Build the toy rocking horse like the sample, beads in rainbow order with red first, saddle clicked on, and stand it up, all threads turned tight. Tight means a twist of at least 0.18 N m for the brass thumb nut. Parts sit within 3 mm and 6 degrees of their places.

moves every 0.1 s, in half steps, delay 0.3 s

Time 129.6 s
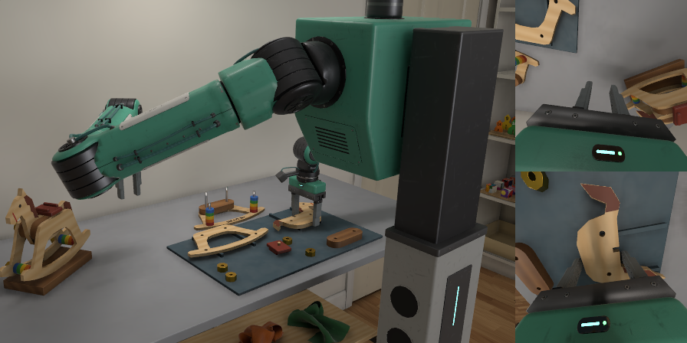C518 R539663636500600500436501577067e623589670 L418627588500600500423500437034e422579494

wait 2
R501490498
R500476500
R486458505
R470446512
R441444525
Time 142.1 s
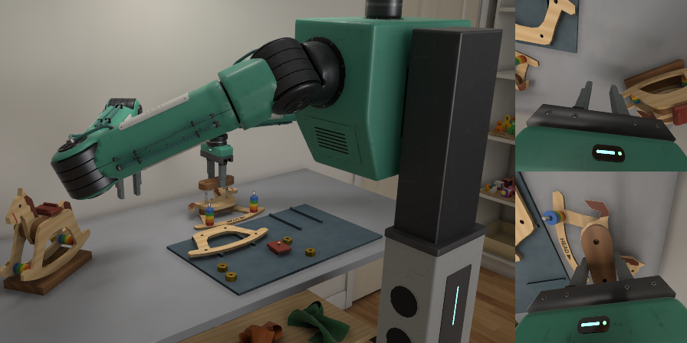C518 R470645664500600500437500577046e563578664 L418627588500600500423500437034e422579494

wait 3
R503502500500502500500
R503506500
R503512500
R503516500
R503518500
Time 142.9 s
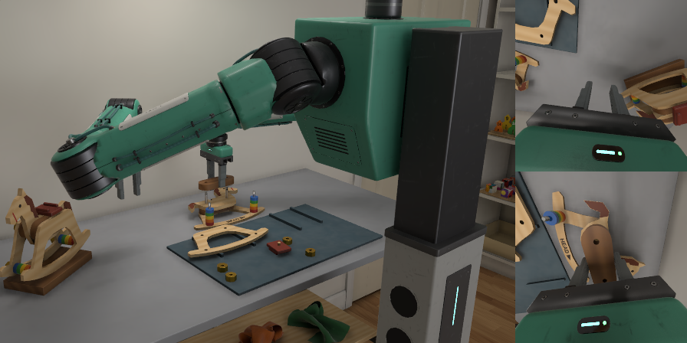C518 R470646664501600500437500578046e563579664 L418627588500600500423500437034e422579494

R503518500
R503518500
R503516500
R503514500
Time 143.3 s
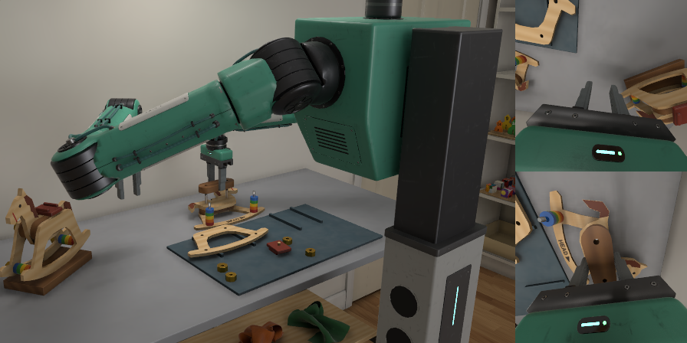C518 R470649664501600500437500578046e562580663 L418627588500600500423500437034e422579494

R503510500
hold
hold
hold
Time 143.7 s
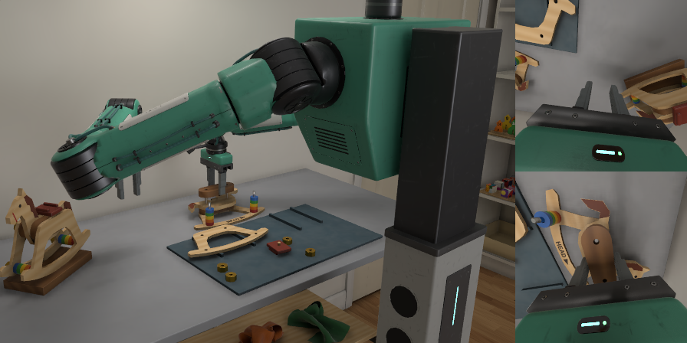C518 R470652664501600500437500578046e562581662 L418627588500600500423500437034e422579494

R503508500
R503516500
R503524500
R503526500
R503522500
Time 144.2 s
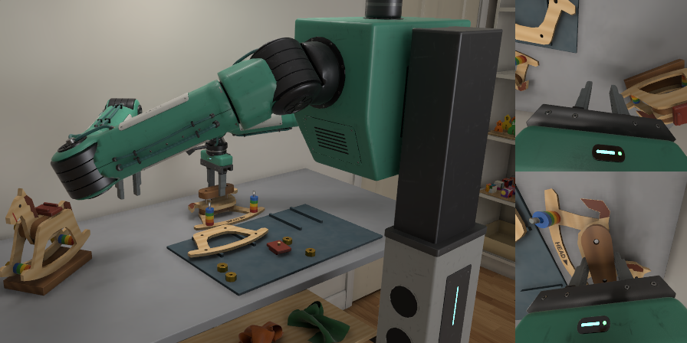C518 R470653664501600500437500578046e562582661 L418627588500600500423500437034e422579494

R502512501500500500510
hold
hold
hold
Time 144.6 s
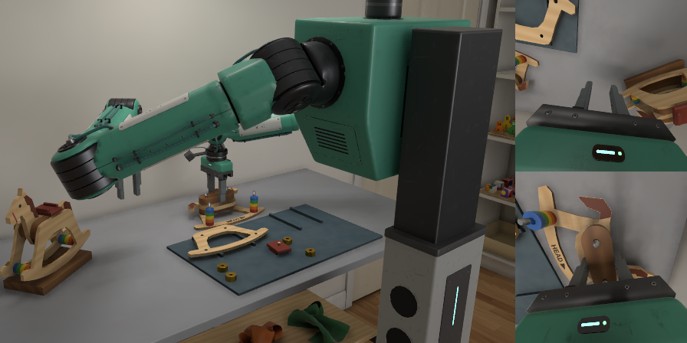C518 R471658664501600500437500578046e561583660 L418627588500600500423500437034e422579494

hold
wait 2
R503486500
R502468497
R503444492
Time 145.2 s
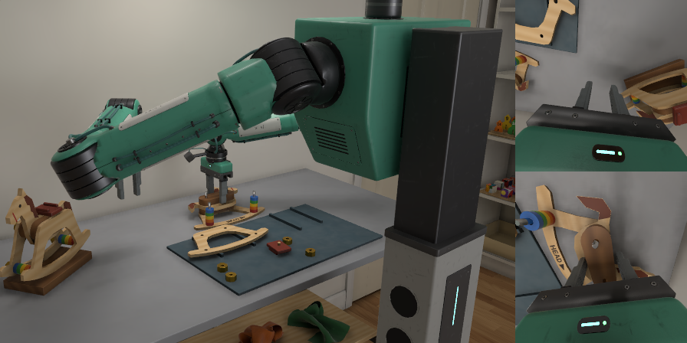C518 R470658664501600500437500578056e561583660 L418627588500600500423500437034e422579494

R505434481
R504444455
R503464427500500500491
R504486402e491512488
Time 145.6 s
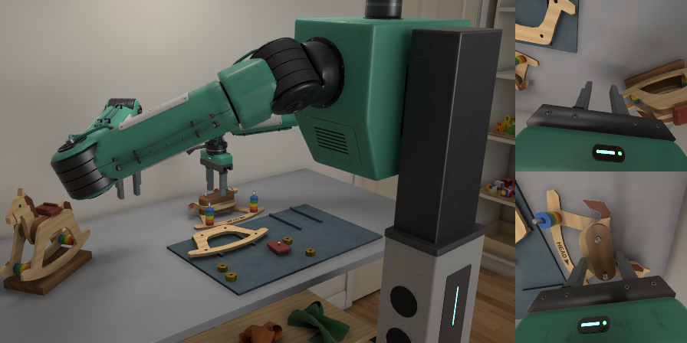C518 R471648662501600500437500578056e563580663 L418627588500600500423500437034e422579494

R504496392e487520480
R505502388
R506502391
R506508394
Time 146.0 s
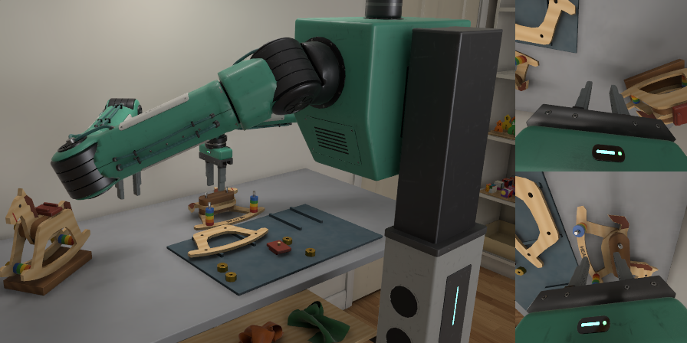C518 R471643644501600500437500578047e562581662 L418627588500600500423500437034e422579494

R504514400
R503534414497498500500
R503552434
R504552458
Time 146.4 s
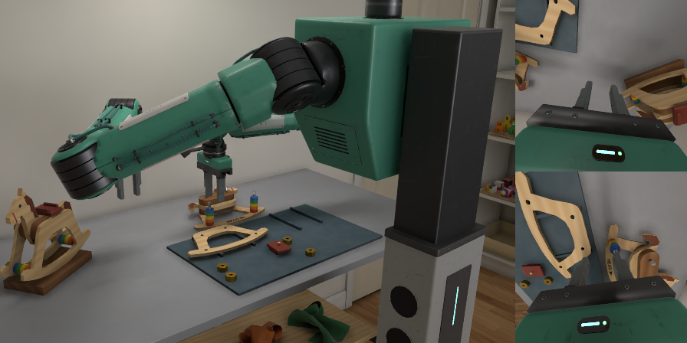C518 R471644622501600501437500578047e557585656 L418627588500600500423500437034e422578494

R504540475
R502520491
R502508497
hold
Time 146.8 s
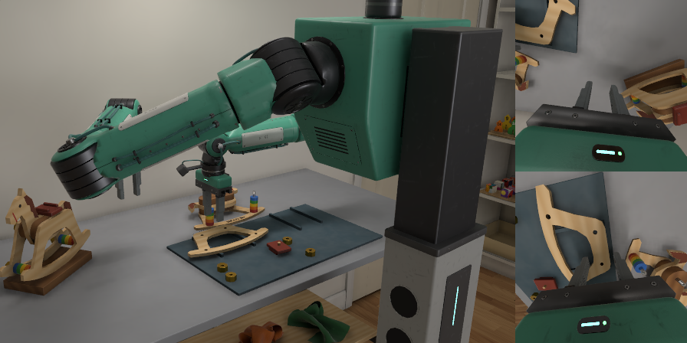C518 R472654612501600500437501577047e555591651 L418627588500600500423500437034e422578494

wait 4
R503508500
R502516501
R502526501
R502530501
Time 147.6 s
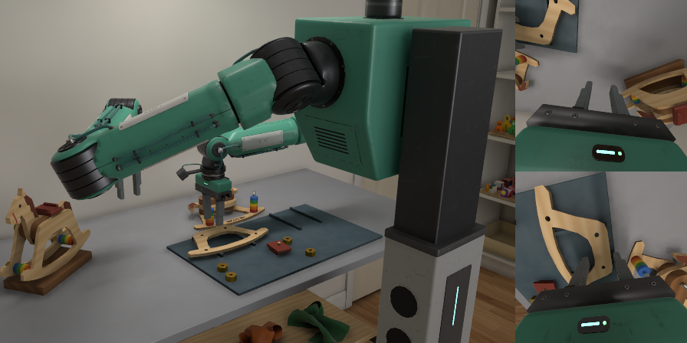C518 R471655612501600499437501577047e556591650 L418627588500600500423500437034e422578494

R502530501
R502526501
R503520500
R501512498
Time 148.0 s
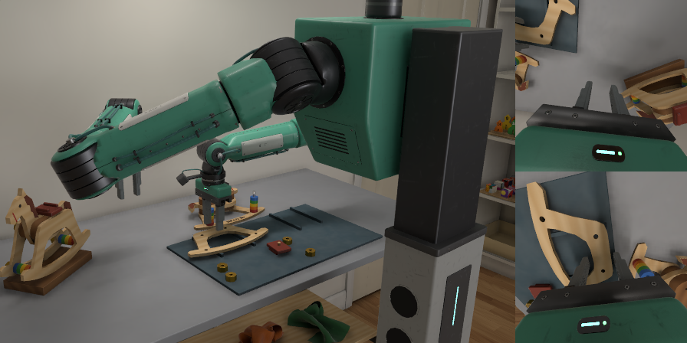C518 R471660612501600499437501577047e556593649 L418627588500600500423500437034e422578494

R503506500
hold
R503502500502500501481
hold
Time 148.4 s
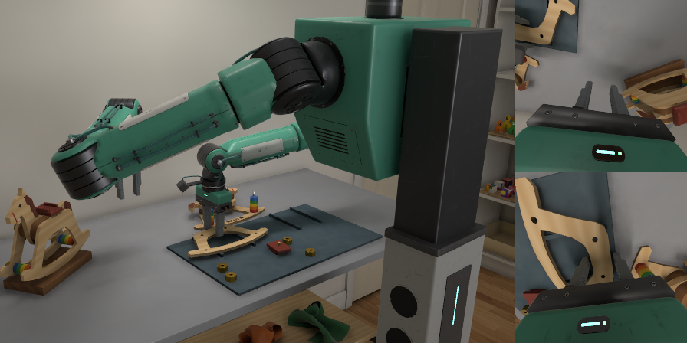C518 R471663612501600499437501577047e556594648 L418627588500600500423500437034e422578494

R501500498500500500500
hold
hold
hold
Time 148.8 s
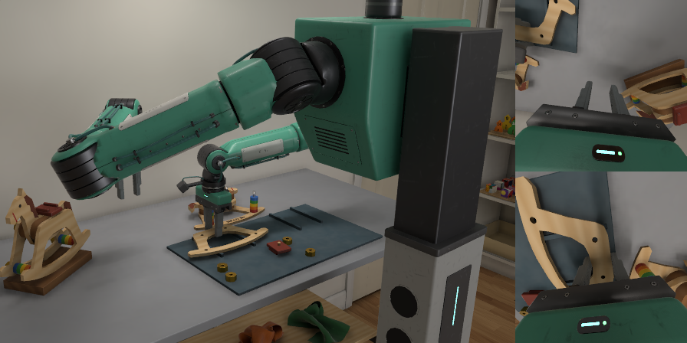C518 R471663612500600500437500577037e556594648 L418627588500600500423500437034e422578494

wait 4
R503488500
R503472502
R502450507
R502432514e500476520
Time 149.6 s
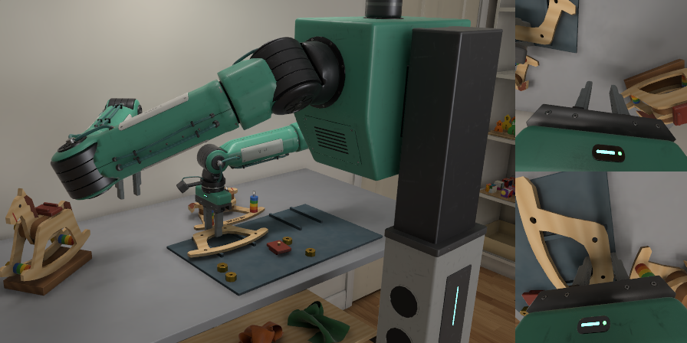C518 R471663612501600500437500577037e556594648 L418627588500600500423500437034e422579494

R501426531
R502436550
R501458574
R502480590
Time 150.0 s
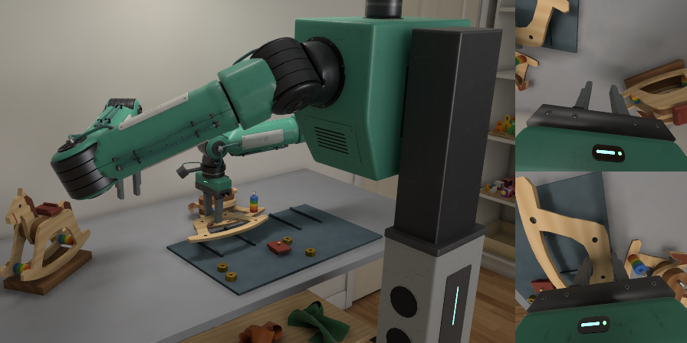C518 R471650615500600500437500577037e556589653 L418627588500600500423500437034e422579494

R500494598
R501500601
R499502603
R499502603
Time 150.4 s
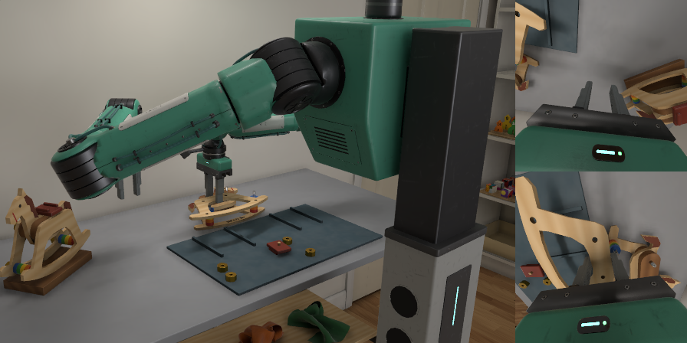C518 R471644633501600499437501577037e560584659 L418627588500600500423500437034e422579494

R500504598
R502504592502502501500
R501502571
R500500546
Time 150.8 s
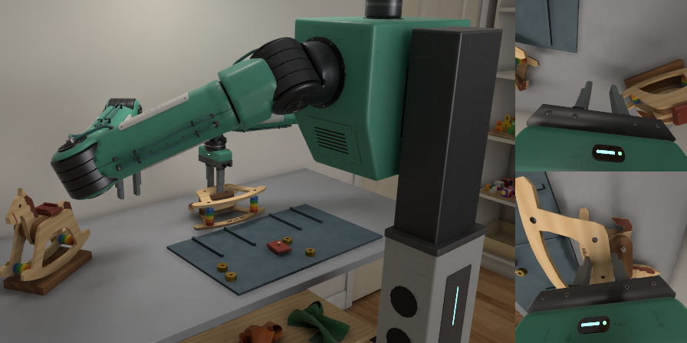C518 R470645654501600499437501577037e562580663 L418627588500600500423500437034e422579494

R501500518
hold
R503500500
hold
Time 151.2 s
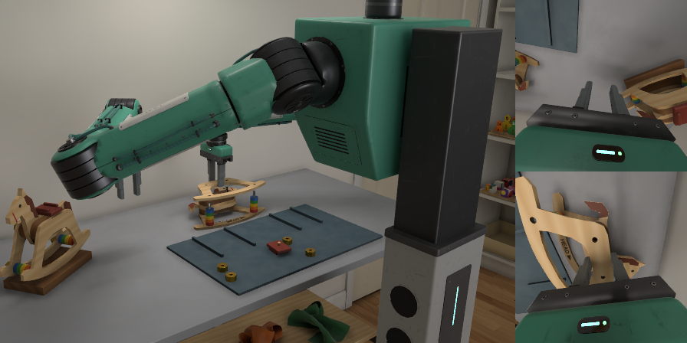C518 R470645665500600500437500578037e563578664 L418627588500600500423500437034e422578494

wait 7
R503504500
R503508500
R503512500
R503516500
R503520500
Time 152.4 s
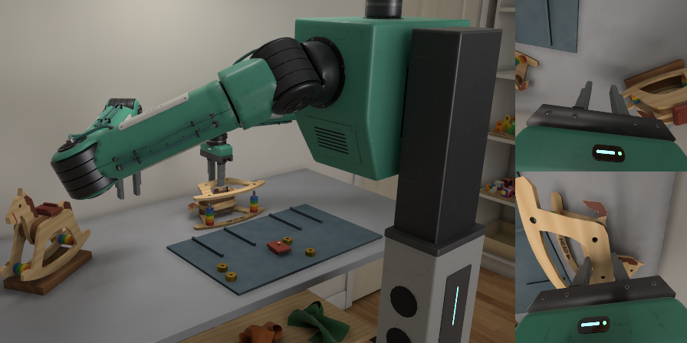C518 R470645665500600500437500578037e563578664 L418627588500600500423500437034e422578494

R503520500
R503520500
R503518500
R503514500
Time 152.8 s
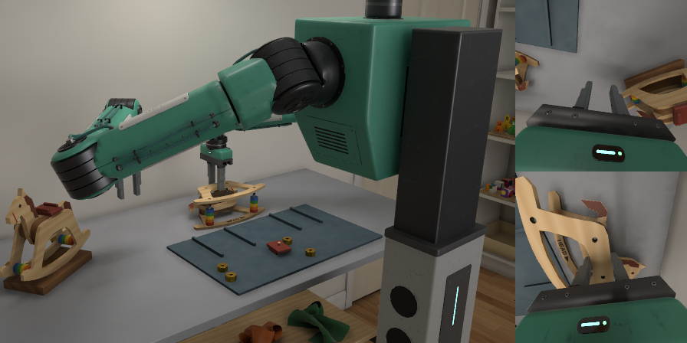C518 R470649665500600500437500578037e562580663 L418627588500600500423500437034e422578494

R503508500
hold
R503502500
hold
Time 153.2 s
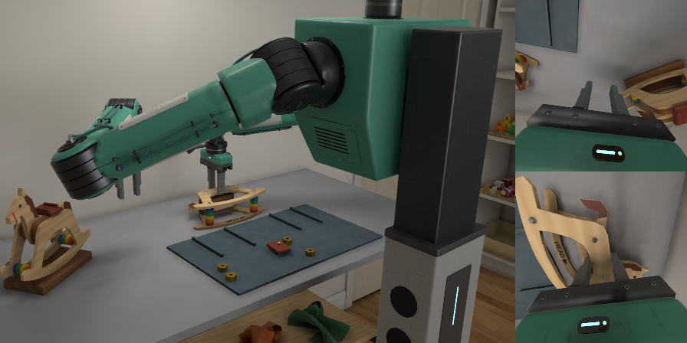C518 R470652665500600500437500578037e562581662 L418627588500600500423500437034e422578494

hold
R503502500
R503504500
R503506500
R503506500500500500510
hold
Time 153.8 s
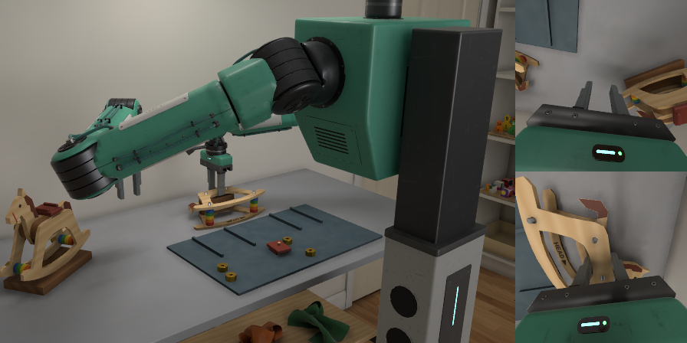C518 R470653665500600500437500578037e562581662 L418627588500600500423500437034e422578494

hold
hold
hold
hold
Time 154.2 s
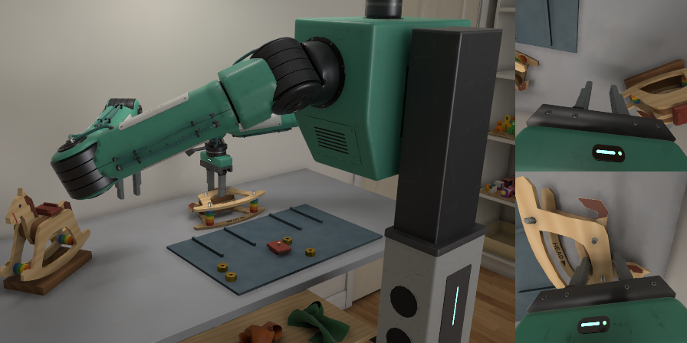C518 R470653665500600500437500578047e562581662 L418627588500600500423500437034e422578494

R504486498 L511504509501492496511
R506470495500498500500 L521510521502480491500
R518454483500488500500 L537518541504464485500
R531452466500476500487e529490522 L549524555504450478500
R555468439500458500500 L557528564503442472500
R574490416500444500500 L559530568500438470500
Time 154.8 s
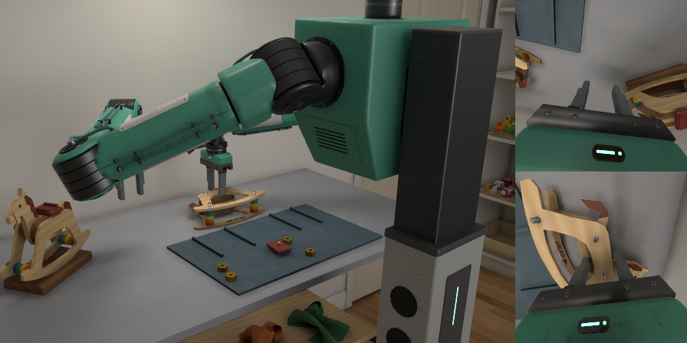C518 R471649664500600500436500577047e564579664 L420628591504600502429504430045e423582498

R587506403498436499500 L560530569496438469500
R588514399498432499500 L559528571494438468500
R589520397498430499500 L559530571493440467500
R589522397498432499500 L558528569491442466500
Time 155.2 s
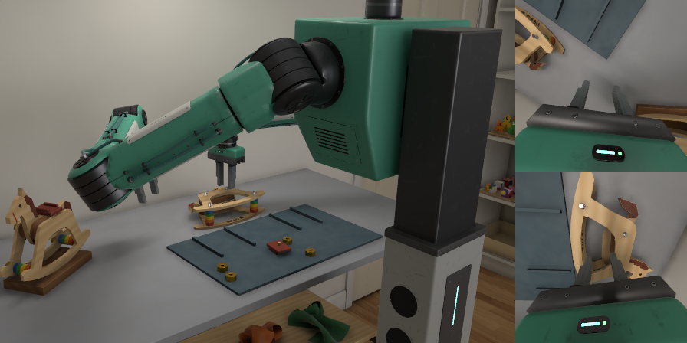C518 R482644650500600501415500553034e575580669 L431634604522597508466516407045e428592508

R589524397498432499500 L559528565487444465500
R589522397498430499500 L554524561486450466500
R589522397498430499500 L540518546488462476500
R586522397500432500500 L525512529492476484500
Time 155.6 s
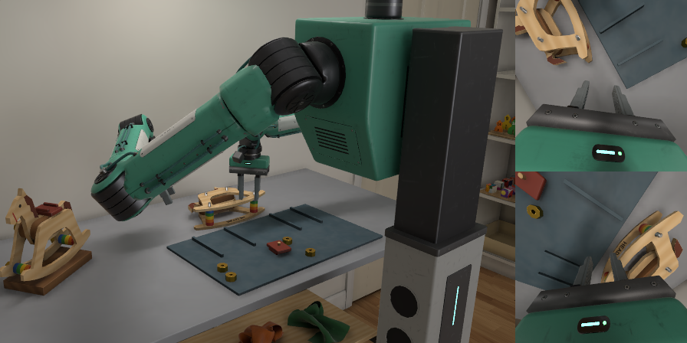C518 R501647629500600500400500506034e583582671 L443640619540590516512512401045e436601519

R588522396500432500500 L513508513496488492500
R586520397498432499500 L505502504
R584520400500434497500
R578520408500440500500
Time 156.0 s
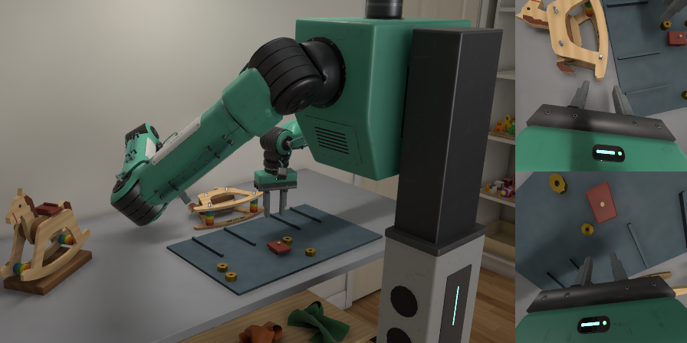C518 R519651608500600500409500458034e585584670 L451644628551584520537500407045e440604525

R561514431500454500500
R541510453498470499500
R520506477498486499500
R508504493
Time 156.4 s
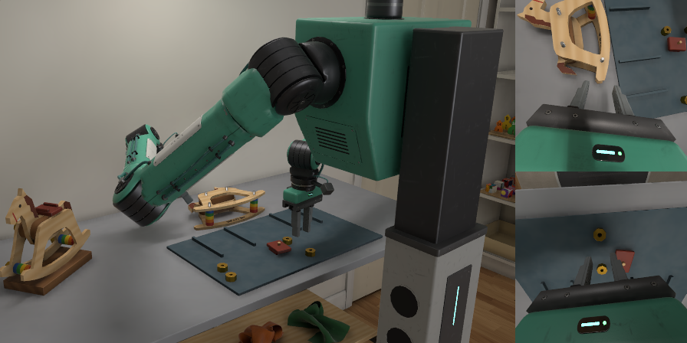C518 R535655588500600500437500422034e581588667 L451644628551584520537500407045e440604525

R502502501500500500500
hold
hold
R501500498
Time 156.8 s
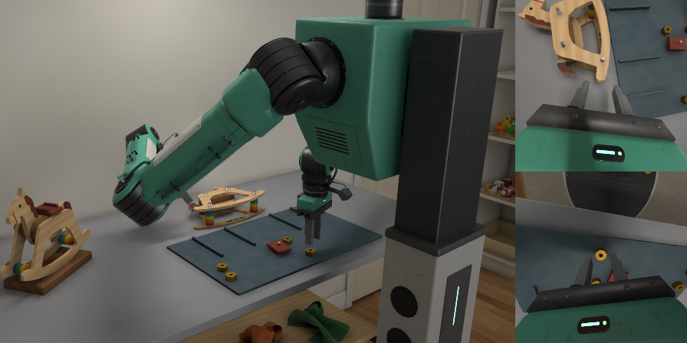C518 R539656584501600499445500416034e580589666 L451644628551584520537500407045e440604525

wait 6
R501504498
hold
hold
hold
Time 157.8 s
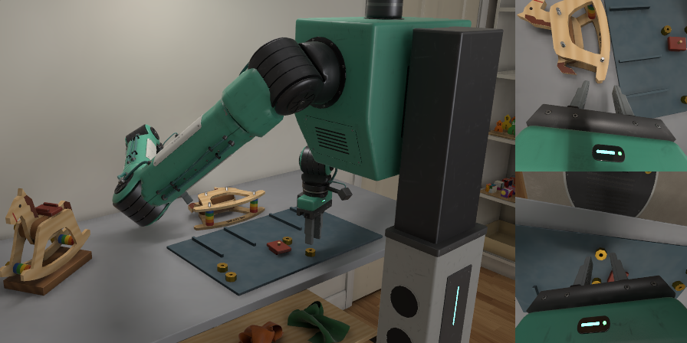C518 R539655584501600499445500416034e580589666 L451644628551584520537500407045e440604525

R500506500500490500500
R499510502500480500500
R498518503502466501500e489486504
R498524503502454501500
R498530503500456500500
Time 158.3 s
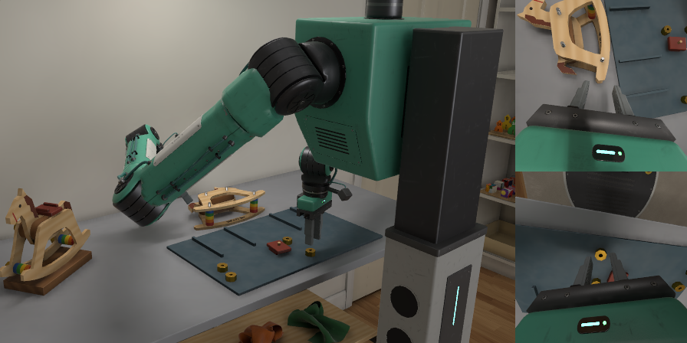C518 R539656584501600499449500414034e579588666 L451644628551584520537500407045e440604525

R498532503500468500500
R500532500500482500500
R501530498
R503524500
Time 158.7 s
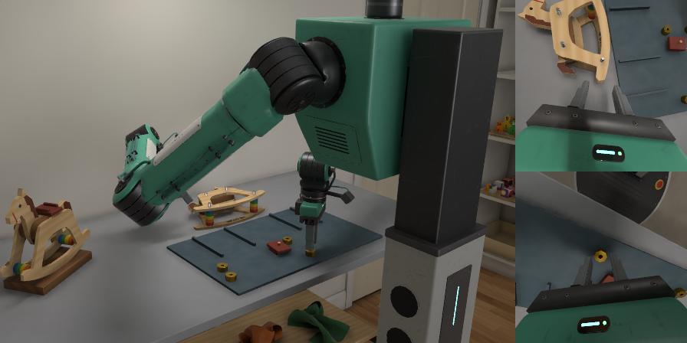C518 R538661585501600500475500403034e576586666 L451644628551584520537500407045e440604525

R503518500
hold
hold
R503504500
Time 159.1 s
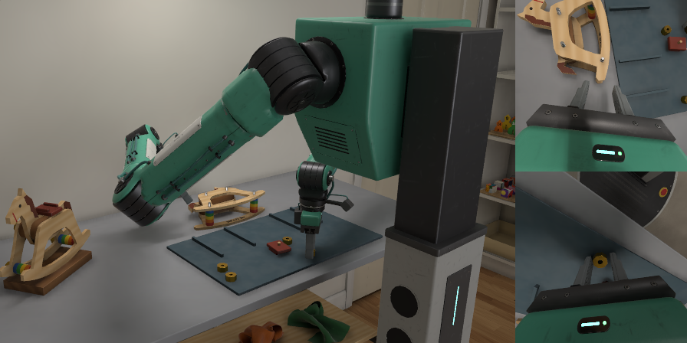C518 R538666585501600500481500402034e576587665 L451644628551584520537500407045e440604525

R503500500500500500482
hold
hold
hold
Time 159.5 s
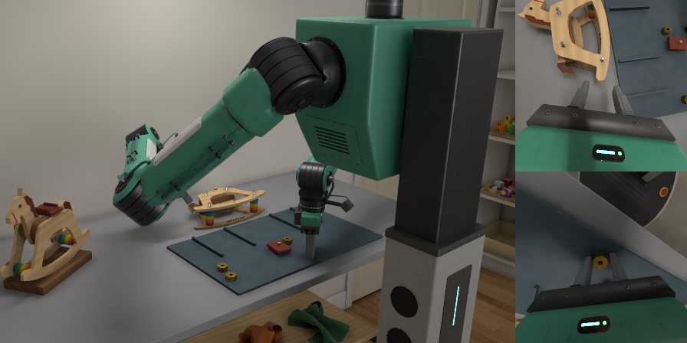C518 R538666585501600500481500402034e576587665 L451644628551584520537500407045e440604525

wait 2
R503488500 L504510501
R500474503 L506522502
R488460516500502500500 L510538503
R473452535500504500500 L512548504
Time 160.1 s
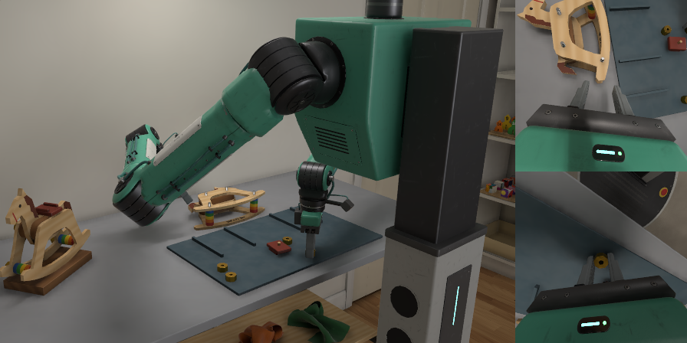C518 R538666585501600500481500402025e576587666 L451644628551584520537500407045e441605525

R453456565500506500500 L517556508
R437466588500508500500 L521558509
R427474602500508500500 L526556509
R423476607502508501500 L527550511502498501500
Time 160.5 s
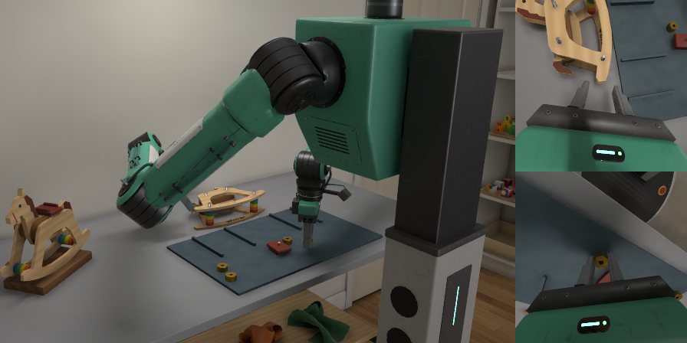C518 R534657590501600500479500402025e576578670 L453652629551584520537500407045e444607526

R422476609502510501500 L524540508
R422476609502510501500 L521532506
R422478609500510500500 L512520504500500500500
R420478610500508500500 L507512500500500500481
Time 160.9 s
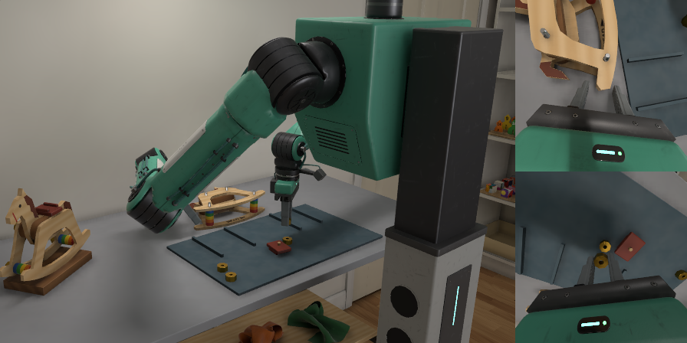C518 R518651612501600500473500404025e579567676 L458663631551584521538500407045e448611528

R420480608502508501500 L503506500
R420484608502510501500
R423492607502510501500
R422500609502510501500
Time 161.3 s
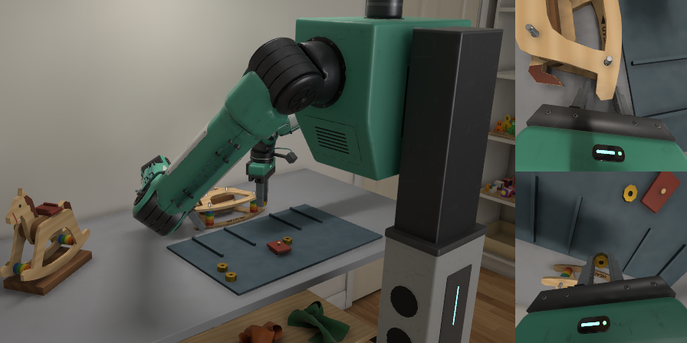C518 R501646635501600499467500406025e577561677 L460667632551584521538500407026e450612529

R424504606502510501500
R430506598502508501500
R447504573502506501500
R466504547502504501500 L503500500
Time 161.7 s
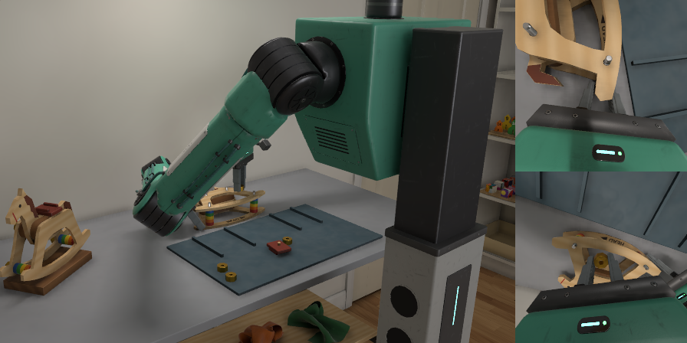C518 R487645655501600500461500408025e572560675 L460667631551584521538500407026e450612529

R486502522
hold
hold
hold
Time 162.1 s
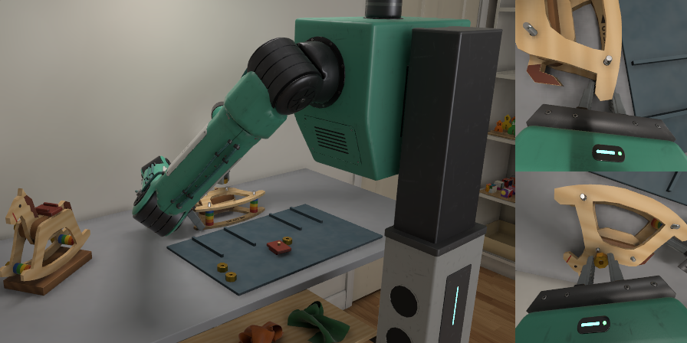C518 R474645672501600500456500410025e563562670 L460667632551584521538500407026e450612529

R501502498
hold
hold
hold
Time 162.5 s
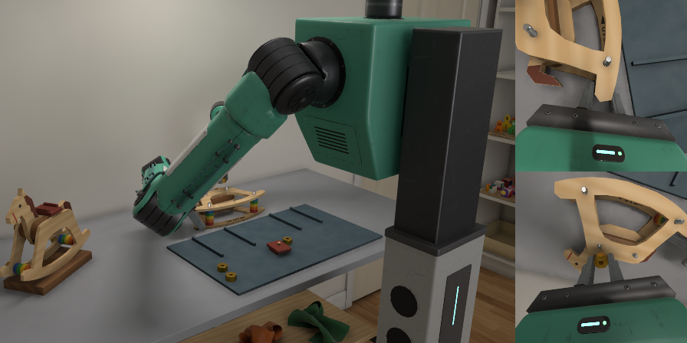C518 R474645672501600500456500410025e563562670 L460667632551584521538500407026e450612529

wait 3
R504500498
R508500496
R514500495
R518500493
R518502493
R515506494
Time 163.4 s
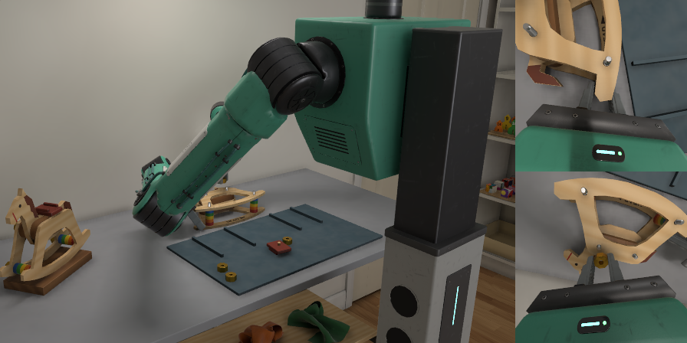C518 R475646672501600500456500410025e564562671 L460667632551584521538500407026e450612529

R509512494
R505516496
R504520498
R503520500
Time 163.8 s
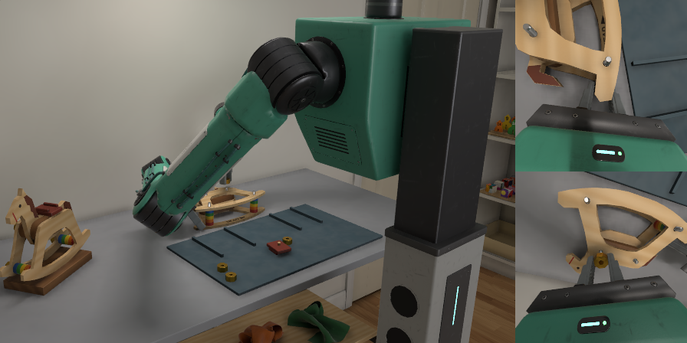C518 R478646671501600500456500410025e566562672 L460667632551584521538500407026e450612529

R503514500
R501508498
R501504498
hold
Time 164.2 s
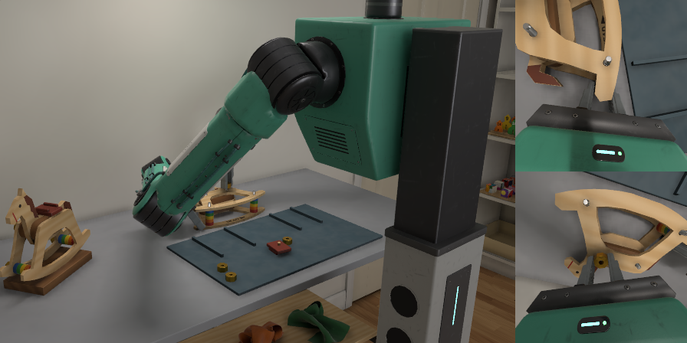C518 R478650671501600500456500410025e566564671 L460667632551584521538500407026e450612529

hold
R501504498502550501500
R501504498502600501500
R501504498502622501500
